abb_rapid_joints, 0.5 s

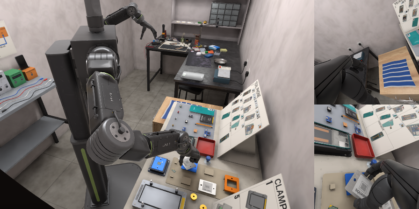R joints -3 79 -35 113 44 -34 31, 384 -357 60, -11 -3 -99, 96 26 -11, 52, tips 12 7 104, 20 72 105, 5 72 105, -9 34 54, -18 33 48. L joints -66 68 95 129 89 -81 16, 339 439 396, 0 0 -100, -100 0 0, 81, tips 13 10 103, 18 -89 104, 3 -90 105, -11 -90 102, -24 -88 86. Torso joints 864. Base. Camera 137 -860 742, 17 81 -57, 98 -20 1
T_ROB_R: MoveAbsJ [-2.6,78.8,-35.1,113.4,44.2,-33.5,31.1], vmax, fine, tool0;
T_ROB_R: g_MoveTo 51.8;
T_ROB_R: Set_thumb [12.5,7.3,104.2];
T_ROB_R: Set_index [20.1,71.6,105.3];
T_ROB_R: Set_middle [5.1,71.9,105.4];
T_ROB_R: Set_ring [-8.7,33.7,53.5];
T_ROB_R: Set_little [-18.2,32.7,48.3];
T_ROB_L: MoveAbsJ [-66.3,67.6,94.6,128.6,89.2,-80.8,16.4], vmax, fine, tool0;
T_ROB_L: g_MoveTo 80.6;
T_ROB_L: Set_thumb [12.6,10.3,103.3];
T_ROB_L: Set_index [17.7,-89.0,104.3];
T_ROB_L: Set_middle [3.4,-89.5,105.3];
T_ROB_L: Set_ring [-10.6,-90.1,102.1];
T_ROB_L: Set_little [-23.7,-87.9,85.8];
Set_torso [864.0];
Set_base [0.0,0.0,0.0];

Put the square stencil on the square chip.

T_ROB_R: MoveAbsJ [-20.0,80.0,-28.1,126.9,11.2,-47.6,79.6], vmax, fine, tool0;
T_ROB_R: g_MoveTo 49.0;
T_ROB_R: Set_thumb [12.6,9.6,104.2];
T_ROB_R: Set_index [20.0,70.1,105.3];
T_ROB_R: Set_middle [5.1,71.2,105.3];
T_ROB_R: Set_ring [-8.8,33.8,53.4];
T_ROB_R: Set_little [-17.9,32.7,48.1];
T_ROB_L: MoveAbsJ [-66.3,67.5,94.5,128.6,89.2,-80.8,16.4], vmax, fine, tool0;
Set_base [0.1,0.0,0.0];
